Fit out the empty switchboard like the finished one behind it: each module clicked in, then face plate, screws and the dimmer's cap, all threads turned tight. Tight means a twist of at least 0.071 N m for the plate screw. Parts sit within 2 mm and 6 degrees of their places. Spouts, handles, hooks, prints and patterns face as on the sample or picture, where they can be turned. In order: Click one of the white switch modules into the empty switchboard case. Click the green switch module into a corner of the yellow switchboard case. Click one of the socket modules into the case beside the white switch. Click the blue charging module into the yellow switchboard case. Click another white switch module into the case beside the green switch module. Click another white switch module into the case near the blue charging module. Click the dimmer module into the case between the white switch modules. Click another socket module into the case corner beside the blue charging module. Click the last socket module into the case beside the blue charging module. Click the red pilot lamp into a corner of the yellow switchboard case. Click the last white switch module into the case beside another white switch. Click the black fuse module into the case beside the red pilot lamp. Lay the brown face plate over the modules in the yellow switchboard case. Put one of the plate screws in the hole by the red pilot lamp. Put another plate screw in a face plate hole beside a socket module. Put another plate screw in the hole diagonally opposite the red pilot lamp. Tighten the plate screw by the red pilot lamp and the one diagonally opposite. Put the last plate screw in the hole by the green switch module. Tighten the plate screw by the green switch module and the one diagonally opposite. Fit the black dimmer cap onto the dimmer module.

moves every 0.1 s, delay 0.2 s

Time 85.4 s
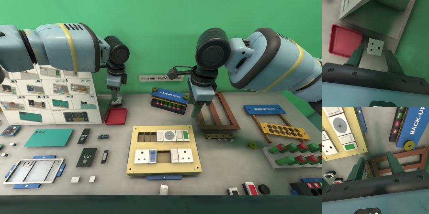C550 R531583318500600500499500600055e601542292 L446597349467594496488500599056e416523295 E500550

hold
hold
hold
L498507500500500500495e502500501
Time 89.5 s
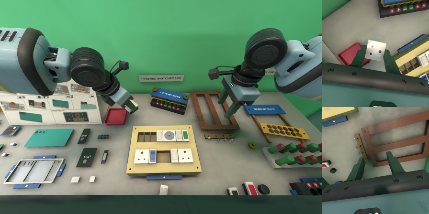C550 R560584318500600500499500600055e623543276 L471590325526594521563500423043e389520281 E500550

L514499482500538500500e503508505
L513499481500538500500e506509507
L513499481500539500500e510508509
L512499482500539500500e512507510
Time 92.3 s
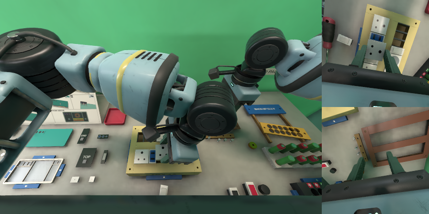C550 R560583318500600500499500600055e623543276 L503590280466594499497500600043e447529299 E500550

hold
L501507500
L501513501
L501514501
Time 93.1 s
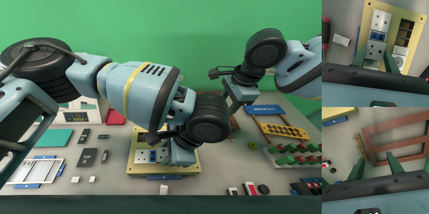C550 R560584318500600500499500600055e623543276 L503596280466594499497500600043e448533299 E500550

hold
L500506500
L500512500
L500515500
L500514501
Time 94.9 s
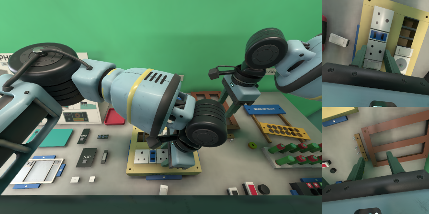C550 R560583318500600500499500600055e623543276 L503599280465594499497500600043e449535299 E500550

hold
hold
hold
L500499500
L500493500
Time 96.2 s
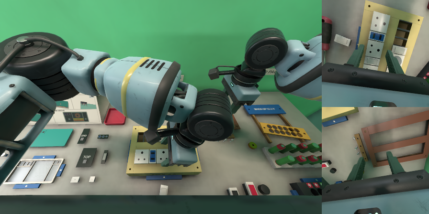C550 R560583318500600500499500600055e623543276 L503592280466594499497500600055e448530299 E500550

B486506500
B472512500
B459517500
B451520500
B448521500
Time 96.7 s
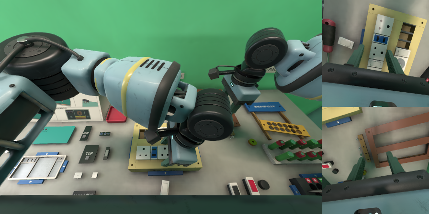C551 R560584318500600500499500600055e621543273 L503593280465594499497500600055e447530295 E500550

B451520500
B459517500
B471513499
R501502503 B485507500
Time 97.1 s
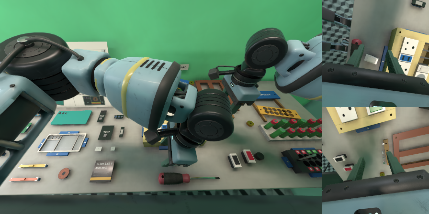C550 R560583318500600500499500600055e622543275 L503592280466594499497500600055e447530297 E500550

hold
hold
hold
hold
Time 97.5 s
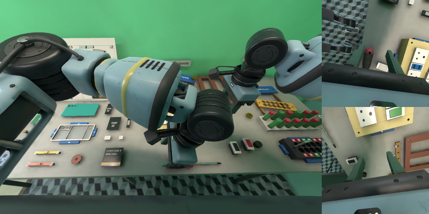C550 R560583318500600500499500600055e623543277 L503593280466594499497500600055e448530299 E500550

hold
hold
hold
R506504493 L497492501
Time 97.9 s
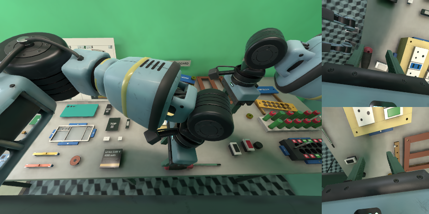C550 R560583318500600500499500600055e623543277 L503592280465594499497500600055e448530299 E500550

R513508484500501500500 L491485501500499499500
R523513474 L478485502500493497500
R530518466500501500500 L463489505501486494500
R532520463500502500500 L452493507502481491500e430495495
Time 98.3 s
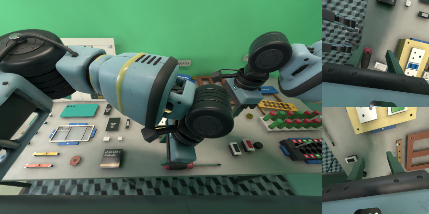C550 R564586314500600500500500600055e629545270 L500589281467594499496500600055e442528299 E500550

R531519463499502500500 L446495507502478490500
R527516468 L443496508503477490500
R521513475499501500500 L444497509503478490500
R514509484500501500500 L447497509504479491500e427504462
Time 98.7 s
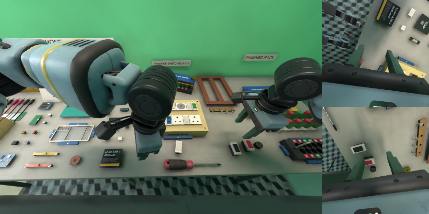C550 R578594298500600500502500600055e640546251 L479585283481598494467500594055e409528293 E500550

R508505491 L451497508505481492500
R504502495 L460497507504484494500
L468498506503487496500
L479499505502491498500
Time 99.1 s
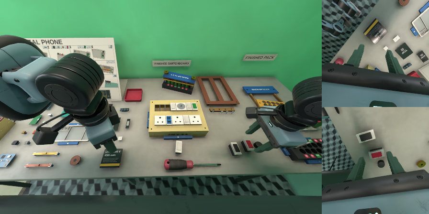C550 R583597292500600500503500600055e643546244 L457584287496600497440500580055e381531276 E500550

L487500502502495499500
L494500501
hold
hold
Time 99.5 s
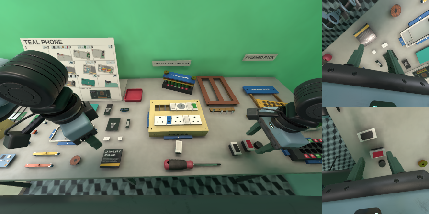C550 R584597292500600500503500600055e643546244 L449584288500600500431500572055e374532269 E500550

hold
hold
R502506502
R503512504
R503516504
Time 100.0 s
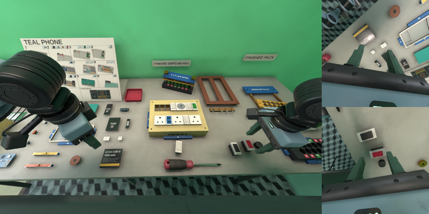C550 R584598292500600500503500600055e643546244 L448584288500600500431500573055e374532269 E500550

R502517502
R501514501
R500509500
R500504500
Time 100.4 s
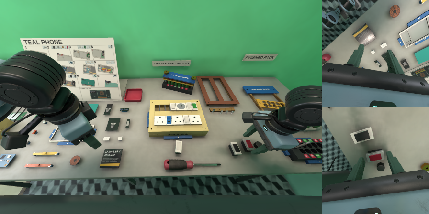C550 R585605293500600500503500600055e643548244 L448584288500600500431500573055e374532269 E500550

hold
hold
R500500500500500500460
R500500500500500500460
R500500500500500500460
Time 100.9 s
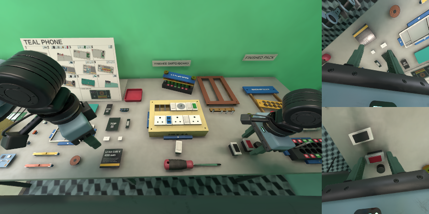C550 R585606293500600500503500600055e643548244 L448584288500600500431500573055e374532269 E500550

R500500500500500500490
R500498500500500500490
R500489500500500500490
R499478501
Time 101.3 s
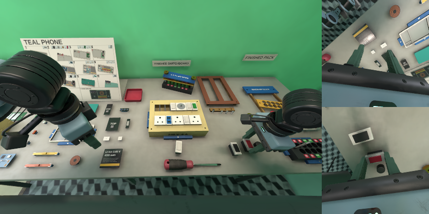C550 R585606293500600500503500600043e643548244 L448584288500600500431500573055e374532269 E500550

R492470504e497492510
R482469509e491492524
R466476517e482497542
R451485523500499500500e470502557
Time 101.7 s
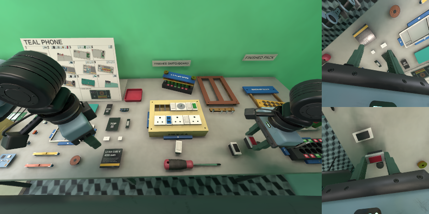C550 R582596295500600501503499600043e641546249 L448584289500600500431499573055e374532270 E500550

R443490527e462502561
R441493528500499500500e456501558
R441494528e452500552
R442494527e448498546
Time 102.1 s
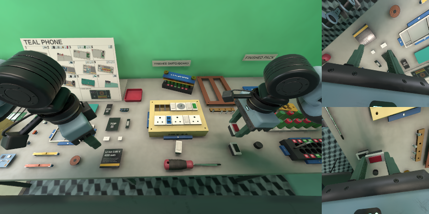C550 R561589304500600500502500600043e626546273 L449583288500600500431500573055e374532269 E500550

R441494527501499500500e447497540
R441495527e444496535
R441495528e444495529
R441495528e442494524
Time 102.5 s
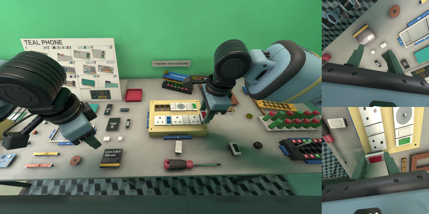C550 R535587316500600500501500600043e602545291 L448584288499600500431500573055e374532269 E500550

R443498527501499500500e443495518
R447501525e443498513
R456505522501499501500e454500507
R466508517e463500504
